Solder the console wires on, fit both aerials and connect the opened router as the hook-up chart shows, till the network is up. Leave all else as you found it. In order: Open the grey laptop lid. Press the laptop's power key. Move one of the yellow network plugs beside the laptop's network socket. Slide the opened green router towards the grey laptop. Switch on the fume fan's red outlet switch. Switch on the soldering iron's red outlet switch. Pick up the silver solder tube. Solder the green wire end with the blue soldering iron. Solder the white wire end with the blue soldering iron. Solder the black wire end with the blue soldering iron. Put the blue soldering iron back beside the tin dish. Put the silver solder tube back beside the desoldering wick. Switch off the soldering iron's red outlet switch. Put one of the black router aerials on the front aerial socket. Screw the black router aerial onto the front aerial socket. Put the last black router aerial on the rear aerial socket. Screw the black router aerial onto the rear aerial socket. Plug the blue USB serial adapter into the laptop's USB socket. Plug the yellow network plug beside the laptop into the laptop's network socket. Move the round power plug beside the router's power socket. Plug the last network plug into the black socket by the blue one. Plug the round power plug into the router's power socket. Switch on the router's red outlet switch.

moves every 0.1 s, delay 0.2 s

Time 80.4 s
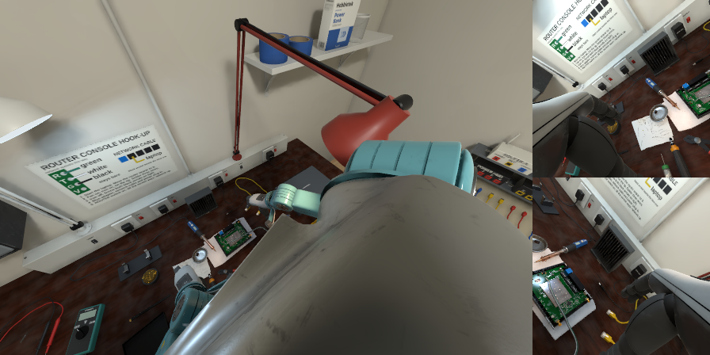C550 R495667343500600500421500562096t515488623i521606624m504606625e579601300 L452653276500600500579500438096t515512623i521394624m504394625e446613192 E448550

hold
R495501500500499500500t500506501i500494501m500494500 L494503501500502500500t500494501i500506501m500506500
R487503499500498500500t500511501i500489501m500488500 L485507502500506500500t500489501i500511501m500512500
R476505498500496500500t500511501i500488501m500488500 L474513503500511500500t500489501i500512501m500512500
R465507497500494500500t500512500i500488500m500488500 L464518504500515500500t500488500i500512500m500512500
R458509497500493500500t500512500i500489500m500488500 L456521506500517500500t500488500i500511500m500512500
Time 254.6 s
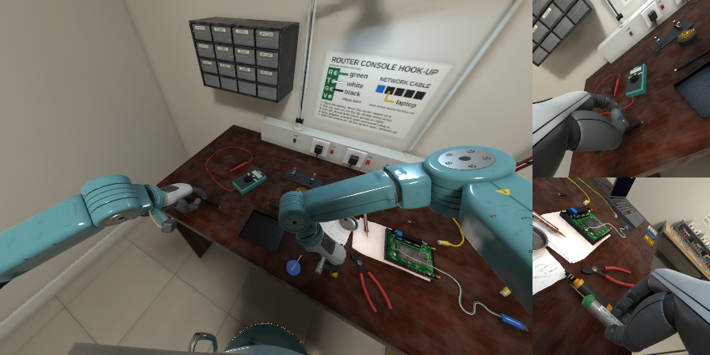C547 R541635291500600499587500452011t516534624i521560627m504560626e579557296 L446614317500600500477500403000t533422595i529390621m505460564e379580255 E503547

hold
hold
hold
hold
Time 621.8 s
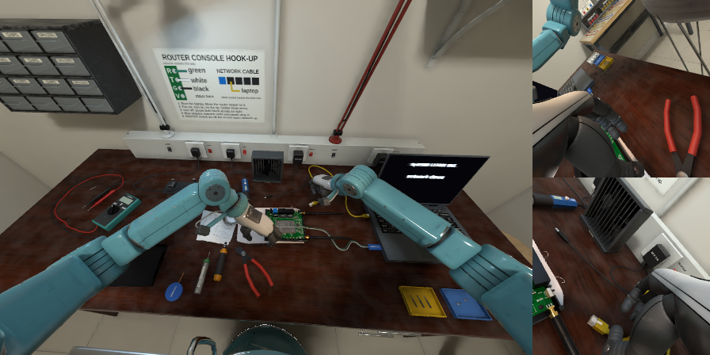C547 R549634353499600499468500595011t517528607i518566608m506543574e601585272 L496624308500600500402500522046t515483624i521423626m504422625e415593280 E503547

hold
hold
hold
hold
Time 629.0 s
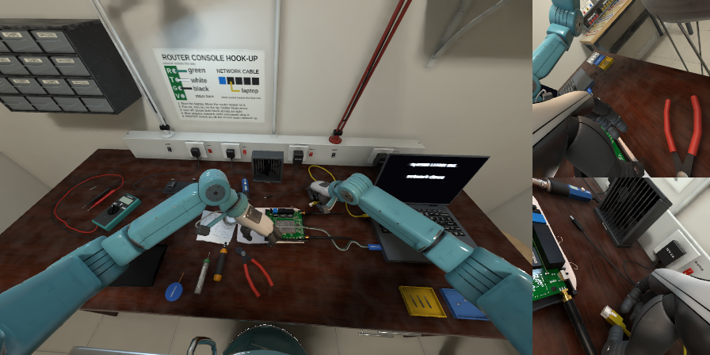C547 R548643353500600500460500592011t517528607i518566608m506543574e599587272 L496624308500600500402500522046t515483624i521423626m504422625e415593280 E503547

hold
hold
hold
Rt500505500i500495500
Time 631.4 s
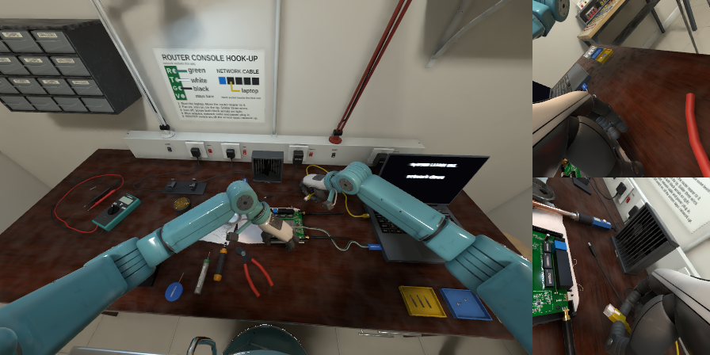C547 R538632354505600507430498572002t518534606i518558608m507544564e597581278 L510637310500600500402500522046t515483624i521423626m504422625e428597281 E503547

R470495501506469496500 L500500503
R469499501505472496500
R468507502504478496500
R471512502502486498500 Lt499500500
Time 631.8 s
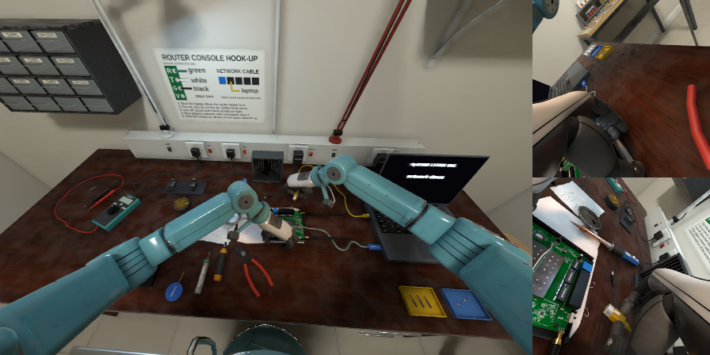C547 R526630355506598518406499534002t518534606i518558608m507544563e589578285 L510638312500600500402500522046t516483624i521423626m504422625e429596281 E503547

R478514501501494499500e480501507 Lt498500500
R486510501
hold
hold
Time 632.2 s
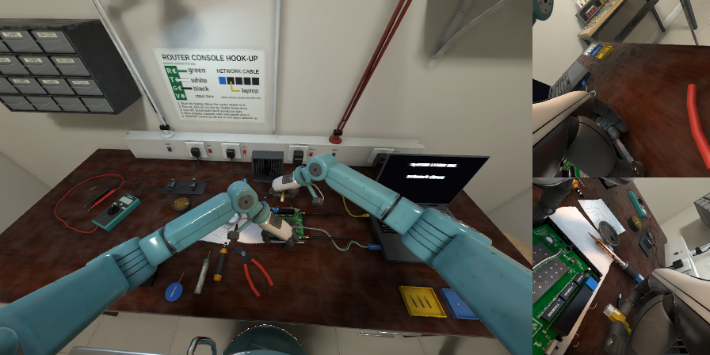C547 R515635355506597522401502517002t518534606i518558608m507544563e580578289 L510638312500600500402500522046t515483624i521423626m504422625e429596281 E503547

hold
hold
hold
Lt500500501
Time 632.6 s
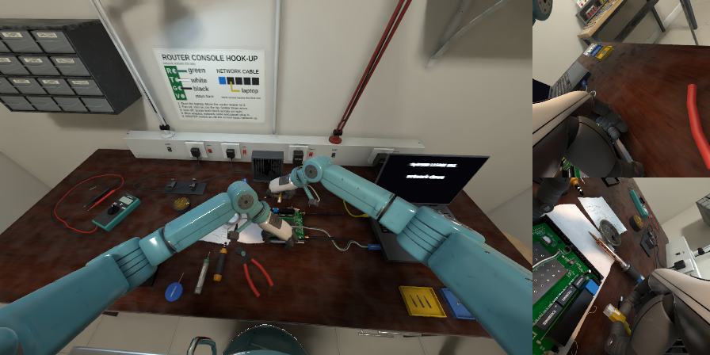C547 R514635355506597522401502517002t518534606i518558608m507544563e580579289 L510638312500600500402500522046t515484624i521423626m504422625e429596281 E503547

hold
Lt501500500
hold
Ri502491495
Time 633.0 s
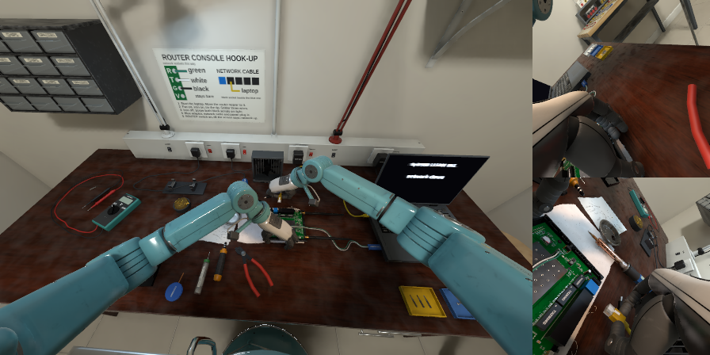C547 R514635355506597522402502517002t518534606i518558608m507544563e580579289 L510638312500600500402500522046t515483625i521423626m504422625e429596281 E503547

R500503499500500501500t501513493i503487491
R501506497501500503500t502516491i504484489
R502508495501500504500t502518491i504483489
R503509495501500504500
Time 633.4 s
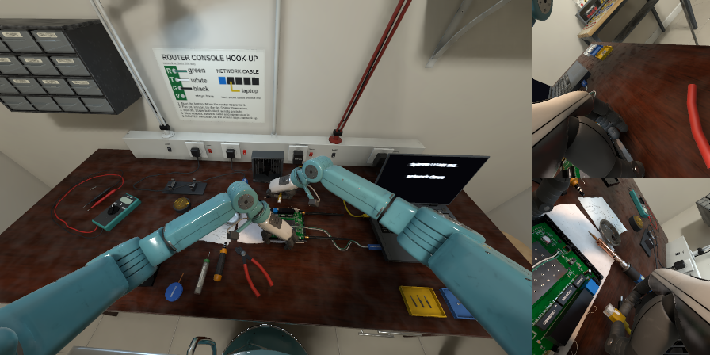C547 R514636355505597522401501517002t518534606i518558608m507544563e581580288 L510638312500600500402500522046t516483624i521423626m504422625e429596281 E503547

R501506496
R500503498501499501500
hold
R501500500500500500500
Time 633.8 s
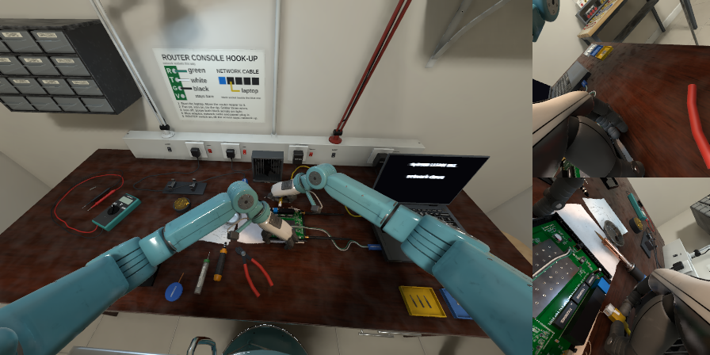C547 R514639353500597524402496517002t518534607i518558608m507544563e582582285 L510638312500600500402500522046t516483624i521423626m504422625e429596281 E503547

hold
hold
hold
Ri504483488m499496501
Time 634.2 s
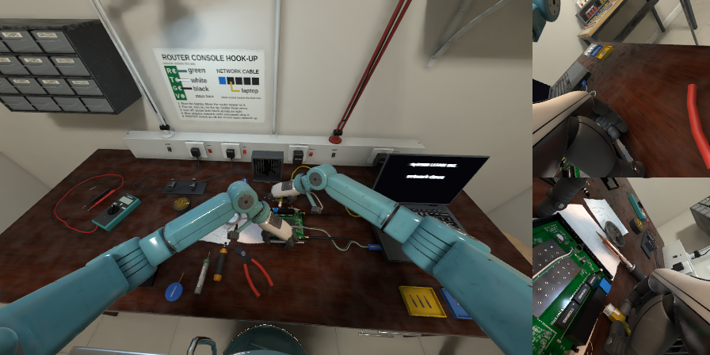C547 R515639353500597524401496517002t518534607i518558608m507544563e583582285 L510638312500600500402500522046t516483624i521423626m504422625e429596281 E503547

hold
hold
hold
hold
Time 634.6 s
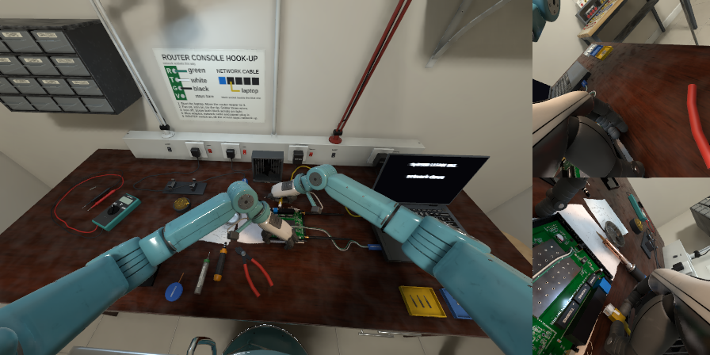C547 R515639353500597524401496517000t518534607i518558608m506541564e583582285 L510638312500600500402500522046t516483624i521423626m504422625e429596281 E503547

hold
hold
hold
hold
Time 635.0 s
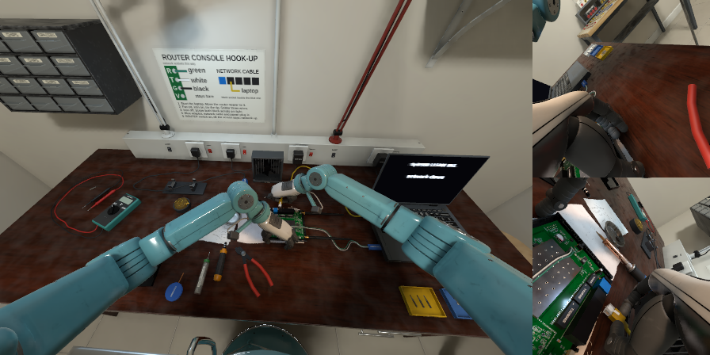C547 R515639353500597524401496517000t518534607i518558608m506541564e583582285 L510638312500600500402500522046t516483624i521423626m504422625e429596281 E503547

hold
hold
hold
hold
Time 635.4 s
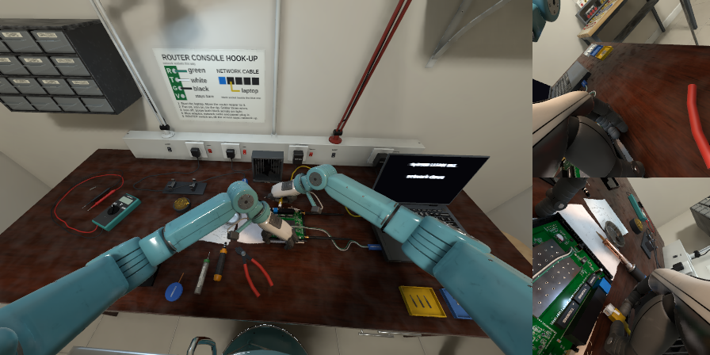C547 R515639353500597524401496517000t518534607i518558608m506541564e583582285 L510638312500600500402500522046t516483624i521423626m504422625e429596281 E503547

hold
hold
hold
hold
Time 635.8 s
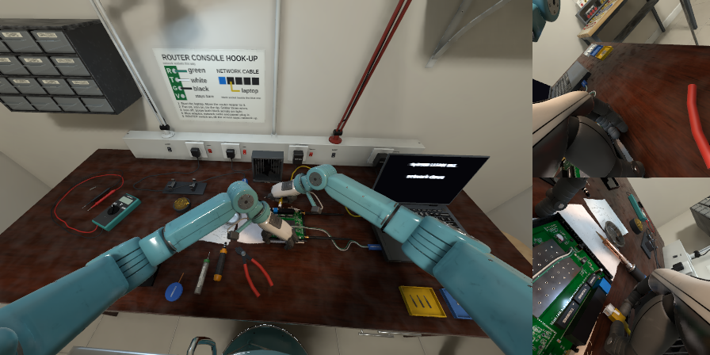C547 R515639353500597524401496517000t518534607i518558608m506541564e583582285 L510638312500600500402500522046t516483624i521423626m504422625e429596281 E503547

hold
hold
hold
hold
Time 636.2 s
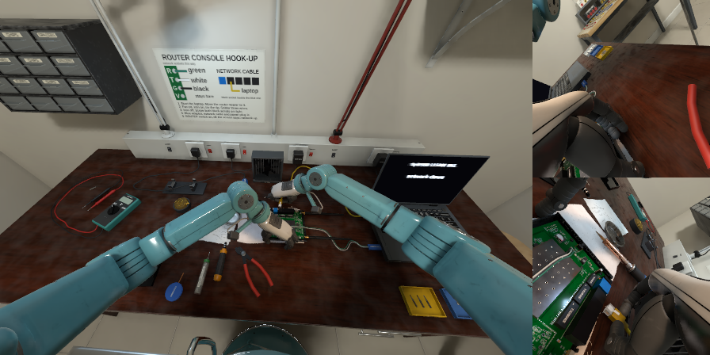C547 R515639353500597524401496517000t518534607i518558608m506541564e583582285 L510638312500600500402500522046t516483624i521423626m504422625e429596281 E503547

hold
hold
hold
hold
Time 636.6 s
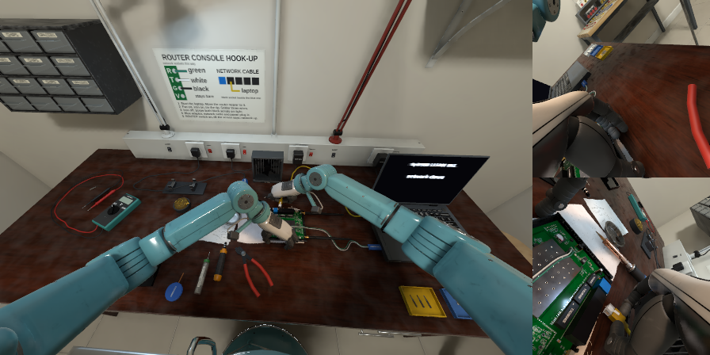C547 R515639353500597524401496517000t518534607i518558608m506541564e583582285 L510638312500600500402500522046t516483624i521423626m504422625e429596281 E503547

hold
hold
hold
hold
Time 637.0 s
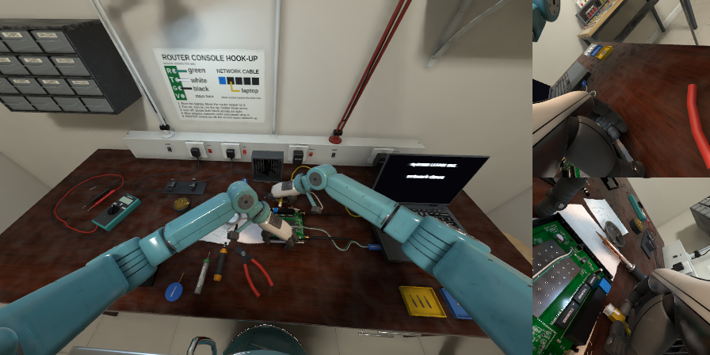C547 R515639353500597524401496517000t518534607i518558608m506541564e583582285 L510638312500600500402500522046t516483624i521423626m504422625e429596281 E503547

hold
hold
hold
hold
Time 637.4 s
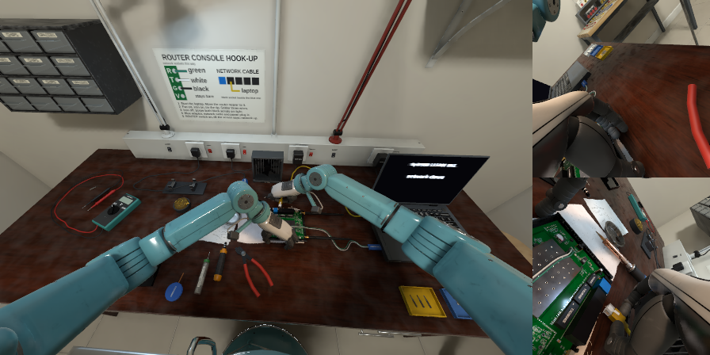C547 R515639353500597524401496517000t518534607i518558608m506541564e583582285 L510638312500600500402500522046t516483624i521423626m504422625e429596281 E503547

hold
hold
hold
hold
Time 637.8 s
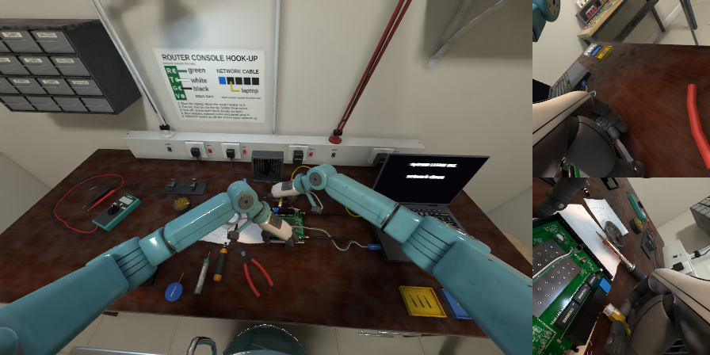C547 R515639353500597524401496517000t518534607i518558608m506541564e583582285 L510638312500600500402500522046t516483624i521423626m504422625e429596281 E503547

hold
hold
hold
hold
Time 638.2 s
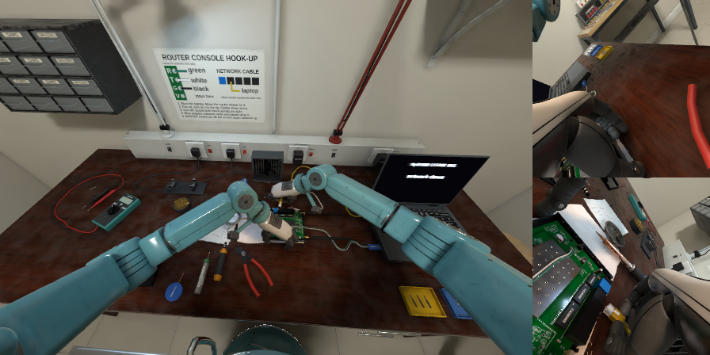C547 R515639353500597524401496517000t518534607i518558608m506541564e583582285 L510638312500600500402500522046t516483624i521423626m504422625e429596281 E503547

hold
hold
hold
hold
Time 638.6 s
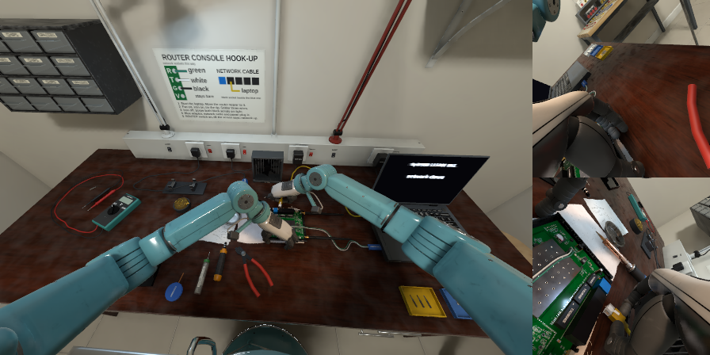C547 R515639353500597524401496517000t518534607i518558608m506541564e583582285 L510638312500600500402500522046t516483624i521423626m504422625e429596281 E503547

hold
R498500498499498497500
R497499496498497495500
R498499495499498496500
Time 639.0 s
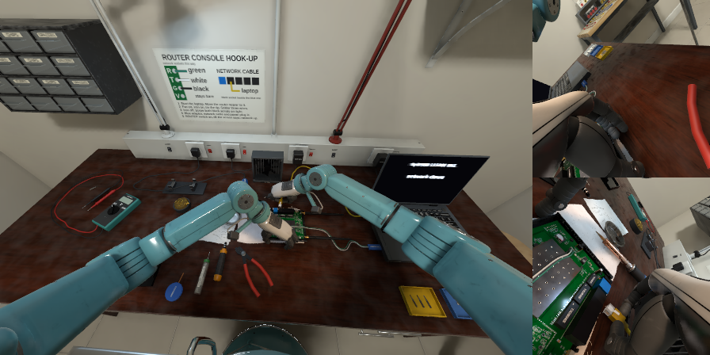C547 R515639353500597524401496516000t518534607i518558608m506541564e582581286 L510638312500600500402500522046t516483624i521423626m504422625e429596281 E503547

R499500495
R500500496
R500500497
R501499498
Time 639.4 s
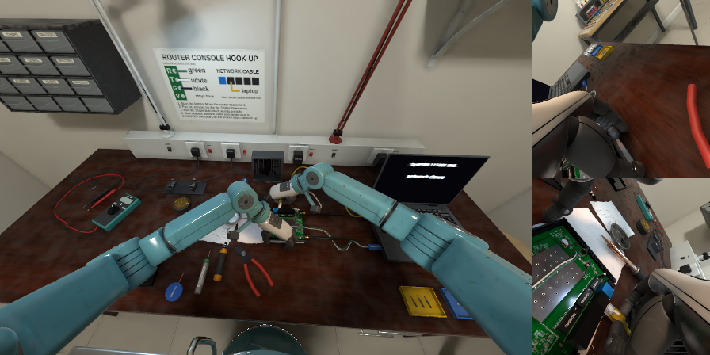C547 R514639351504597523401501514000t518534607i518558608m506541564e582581286 L510638312500600500402500522046t516483624i521423626m504422625e429596281 E503547

R503499499
R503498499
R503498499499499500500
R501500499496498500500
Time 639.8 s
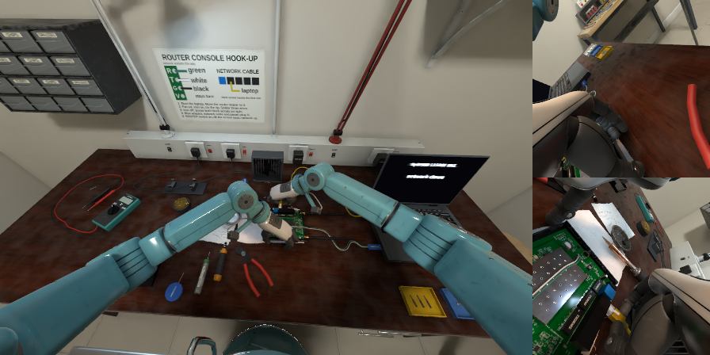C547 R515638351504597523401501514000t518534607i518558608m506541564e583581286 L510638312500600500402500522046t516483624i521423626m504422625e429596281 E503547

R500501500492496501500
R499502499490494502500
R498502499490494501500
R498502499491495501500
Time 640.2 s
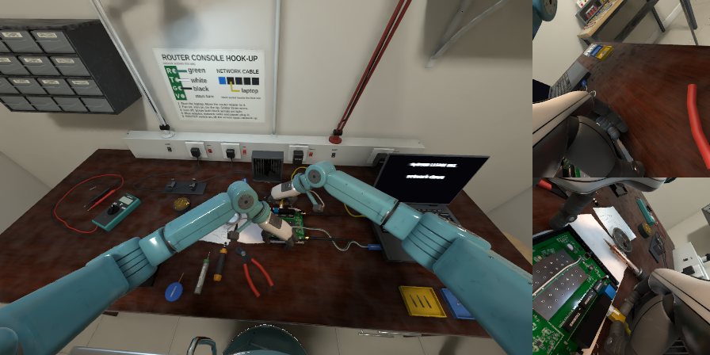C547 R515639350503599515400501510000t518534607i518558608m506541564e580580288 L510638312500600500402500522046t516483624i521423626m504422625e429596281 E503547

R497502499492495501500 Lt499500500
R498502500493496500500
R498502499494497500500 Lt498500500
R499501498496502500500 Lt497500500
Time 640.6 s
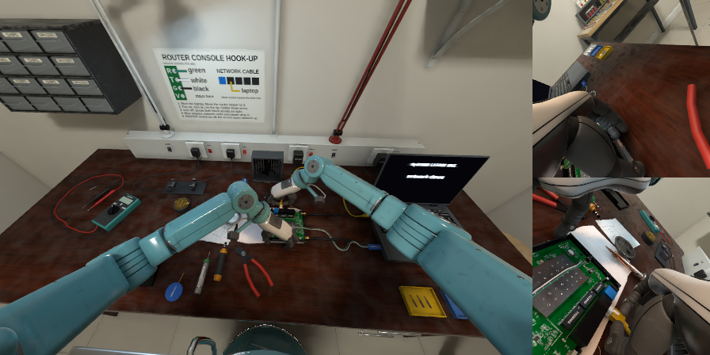C547 R514640349500600503400500502000t518534607i518558608m506541564e572577291 L510638312500600500402500522046t516483624i521423626m504422625e429596281 E503547

R500500497499506500500
R501501497500506500500 Lt496500500
R500502497
R498501496499499500500
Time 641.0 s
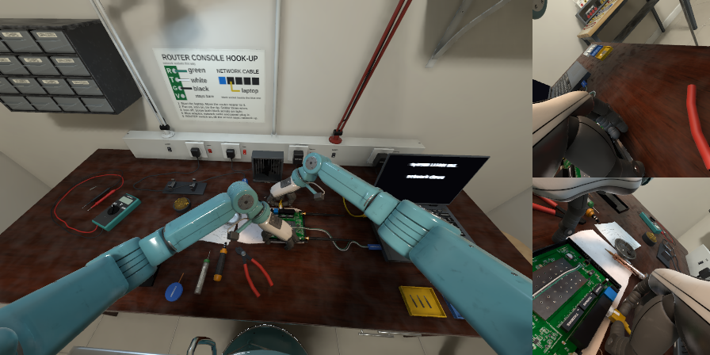C547 R514640349500600499400500505000t517534607i518558608m506541564e573578291 L510638312500600500402500522046t516483624i521423626m504422625e429596281 E503547

R497501496499496500500
R497500496
R498500495499499500500 Lt499500500
R500500495499503500500
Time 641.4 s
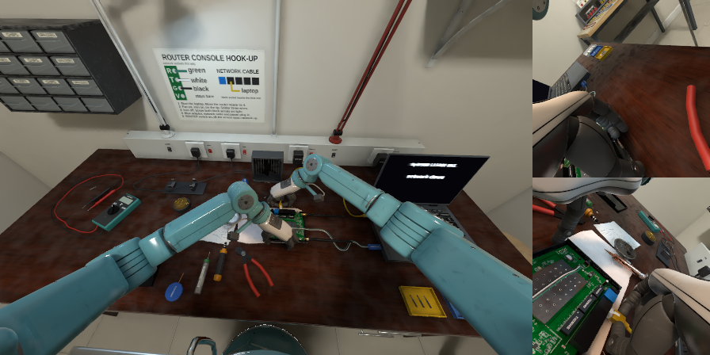C547 R514640348500600498400500503000t516534607i518558608m506541564e572578291 L510638311500600500402500522046t516483625i521423626m505422625e429596281 E503547

R501500495499507500500 Lt497500500
R502501494499510500500 Lt495501500
R502502494499509500500 Lt494501500
R501503494499506500500 Lt493501500
